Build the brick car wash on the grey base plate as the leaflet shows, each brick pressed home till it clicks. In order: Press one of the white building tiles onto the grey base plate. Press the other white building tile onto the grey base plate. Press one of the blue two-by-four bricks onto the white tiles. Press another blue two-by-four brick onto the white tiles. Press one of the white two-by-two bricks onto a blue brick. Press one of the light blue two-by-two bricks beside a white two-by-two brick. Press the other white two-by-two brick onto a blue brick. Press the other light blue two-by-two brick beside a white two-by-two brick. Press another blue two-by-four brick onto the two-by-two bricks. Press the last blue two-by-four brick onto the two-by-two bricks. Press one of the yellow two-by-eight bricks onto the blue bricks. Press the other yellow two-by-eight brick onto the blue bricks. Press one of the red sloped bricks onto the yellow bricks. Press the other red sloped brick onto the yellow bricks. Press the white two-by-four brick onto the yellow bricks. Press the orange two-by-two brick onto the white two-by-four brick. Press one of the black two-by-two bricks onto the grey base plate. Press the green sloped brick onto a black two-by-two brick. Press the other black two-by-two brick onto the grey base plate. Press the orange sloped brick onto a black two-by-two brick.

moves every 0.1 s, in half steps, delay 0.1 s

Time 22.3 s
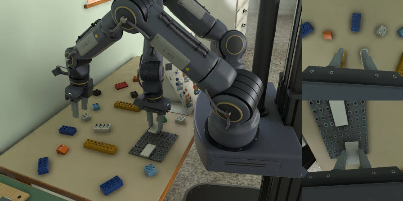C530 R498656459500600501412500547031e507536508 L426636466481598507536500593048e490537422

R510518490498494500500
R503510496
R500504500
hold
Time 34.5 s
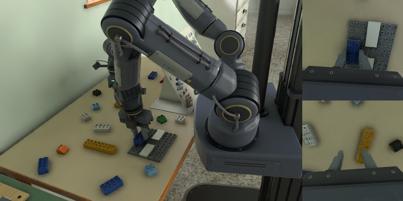C530 R459647507500600500518500598048e513537531 L482659453509598518589500455031e488537398

L503500505
L500500502
L499502496
L499508496
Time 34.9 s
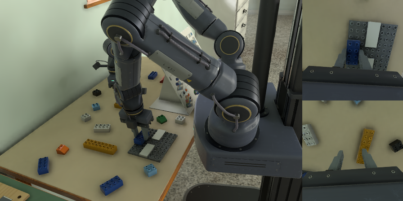C530 R459647507500600500518500598048e513537531 L482659453509598518589500455031e488538398

L502516498
L502520498
L502524498
L502522498
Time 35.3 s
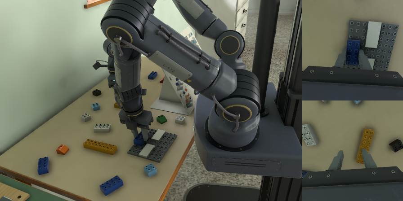C530 R459647507500600500518500598048e513537531 L482659453509598518589500455031e487538398

L502520498
L502512498
L502504498
L502502498
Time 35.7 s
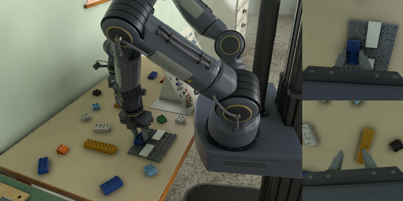C530 R459647507500600500518500598048e513537531 L482659453509598518589500455031e487538398

hold
hold
hold
L502498500500500500500
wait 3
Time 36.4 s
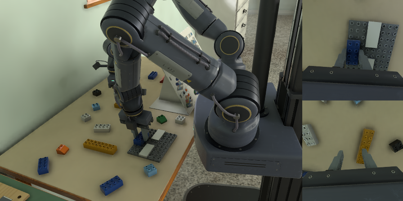C530 R459647507500600500518500598048e513537531 L482659453509598518589500455031e487538398

L502500498500500500511
hold
hold
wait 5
L500498500
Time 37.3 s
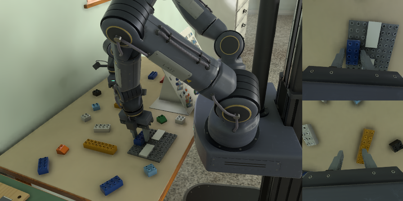C530 R459647507500600500518500598048e513537531 L482660453509598518589500455042e487538398

R489490496500506500500 L501482496
R473482491500512500500 L500462490498502500500
R446484484500524500500 L486456459495510503500
R419494478500538500500 L470460421493518505507
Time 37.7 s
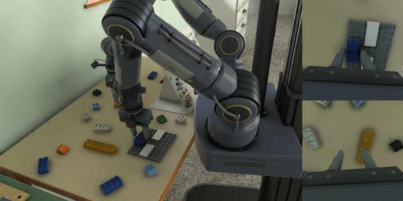C530 R455644506500600500524500597048e511538529 L482655451509598517589500454042e491535393

R397506474500546500500 L458472390491524506500
R393516473500548500500 L452482377489526506500
R397524474500548502500 L451490372488528508500
R405530476500544502500 L451496372490530508500
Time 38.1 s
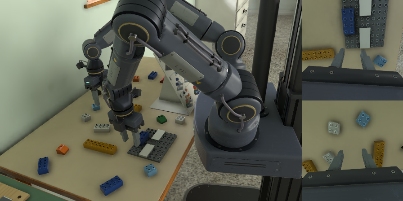C530 R433646501501600500555499584048e497552518 L472649428507599509579500439046e498532378

R430534482500532502500 L454504381490528508500
R455534489502520502500 L456510390490524508500
R478528496502510502500 L466516414492518509500
R494518499500504502500 L479522441495514507500
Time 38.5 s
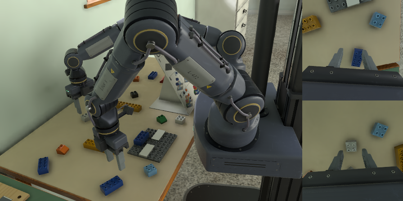C530 R420653497500600501571499570048e491566511 L463651404502600502566500425049e502534369

R500508502 L490522469
L496518487
R502500500 L500510500
hold
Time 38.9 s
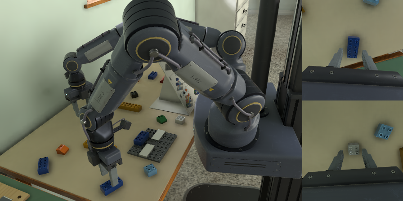C530 R419655497500600500572500570048e490566512 L460655398500600500563500422049e500536367

hold
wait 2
L502498500
R504498503
hold
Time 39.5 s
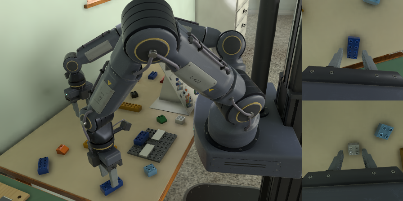C530 R419655497500600500572500570048e490566512 L460655398500600500563500422049e500536367

L502498500500502500500
hold
hold
L504512503
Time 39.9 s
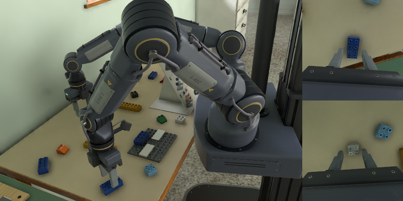C530 R419655497500600500572500570048e490566512 L460655398500600500562500422049e500536367

L506526503
L506530503
L504522501
L502512500
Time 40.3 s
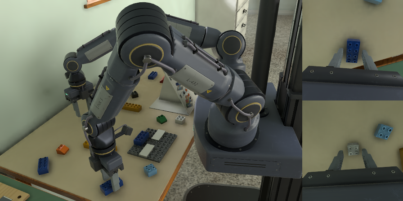C530 R419655497500600500572500570048e490566512 L461661398500600500562500422049e497539368

L502506500498498500460
R502498502 L502502500498498500460
L502500500500500500460
hold
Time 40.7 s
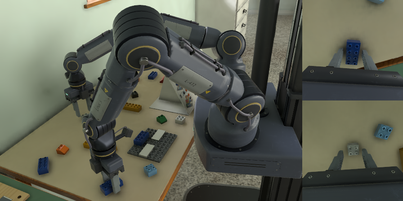C530 R419655497500600500572500570048e490566512 L461662398500600500563500422049e496539368

hold
L500498502500500500466
L504496503
L514484513500496502500
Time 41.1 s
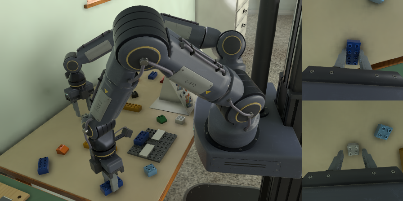C530 R419655497500600500572500570048e490566512 L461662398500600500563500422031e496540368

L529472528500492502500
L551466553500486500500
L570468572500482498500
L585474588500476500500
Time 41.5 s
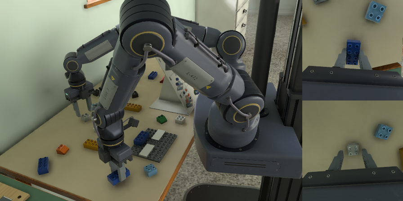C530 R419655497500600500572500570048e490566512 L470656408500600500570500428031e500532374

L592480593500474500500
L594484595500474500500
L594490595500474498500
L588498590500474498500
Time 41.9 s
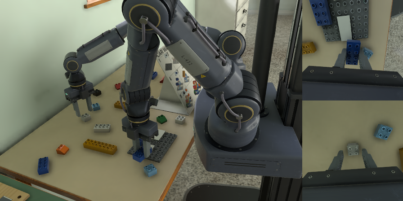C530 R419655497500600500572500570048e490566512 L489652428499600500582500443031e501526391

L580504581500476498500
L563512563500482500500e491504580
L543520541500488500500e490510563
L522520521e490512543
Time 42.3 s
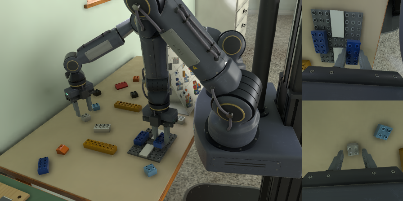C530 R419655498500600500572500570048e490566512 L502655441500600499589500454031e500526408

L509516508
L502508502
hold
hold
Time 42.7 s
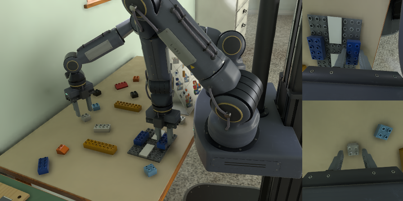C530 R419655497500600500572500570048e490566512 L503657443500600499589500455031e499527411

L502504498
L500508498
L500510498
L500510498
L505508497
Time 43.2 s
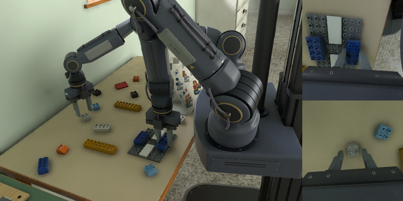C530 R419655497500600500572500570048e490566512 L503659442500600499589500455031e498528413

hold
L504500503
L503500507500500500500
L500500502
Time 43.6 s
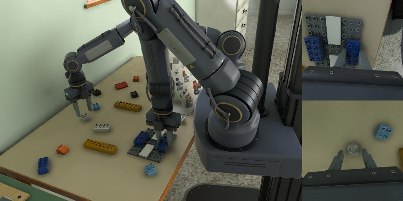C530 R419655497500600500572500570048e490566512 L504660442500600499589500455031e498528414

L497502495
L499508496
L502516498
L502522498
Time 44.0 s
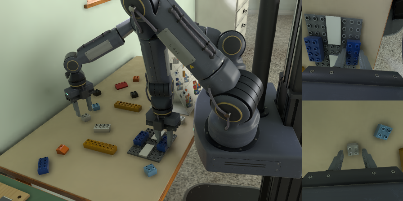C530 R419655497500600500572500570048e490566512 L503660442500600500589500455031e498528415

L502524498
L502522498
hold
L502512498
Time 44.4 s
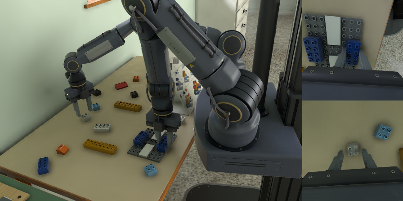C530 R419655497500600500572500570048e490566512 L503660442499600500589500455031e498528416

L502504498
L502502498
hold
hold
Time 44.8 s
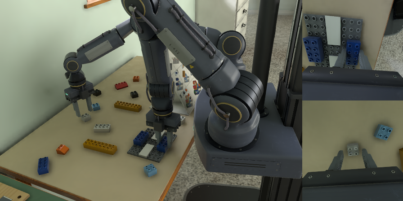C530 R419655498500600500572500570048e490566512 L503660442499600500589500455031e498529415

hold
R504514501
R504528503
R504530503
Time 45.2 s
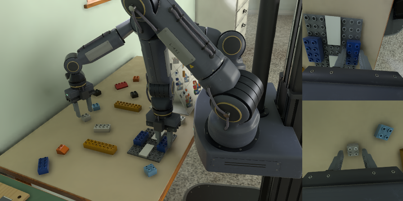C530 R420658498500600500572500570048e490568512 L503660442499600500589500455031e498528415

R502520500
R502514500
R502508500500502500460 L502502500500500500511
R502502500500502500460
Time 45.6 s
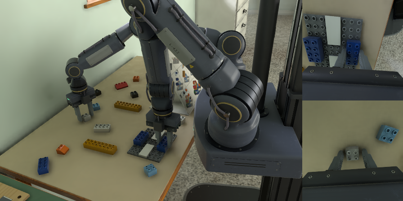C530 R420662498500600500572500569048e489570512 L503660442500600500589500455031e498528416

R502498498500500500460
hold
R502498500500500500460
R502498500500500500469
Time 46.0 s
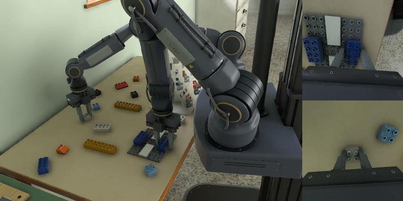C530 R420662498500600500572500569031e489570512 L503661442500600500589500455042e498529416

R504496499 L502496498
R509482494500498500500 L501478494
R519466485500496500500 L501456486
R543456466500494500500 L503430466
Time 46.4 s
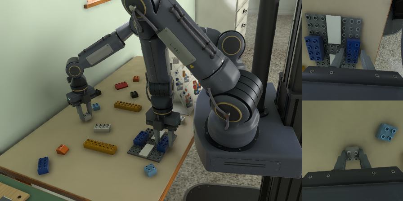C530 R421659497500600500571500570031e491566512 L503656441500600500589500455042e500526409

R565454449500490500500e528428501 L502414449500500500507
R582458434500488500500e533424496 L499404433
R589468430500486500500e535432488 L499404422
R591476428500486500500 L499412418
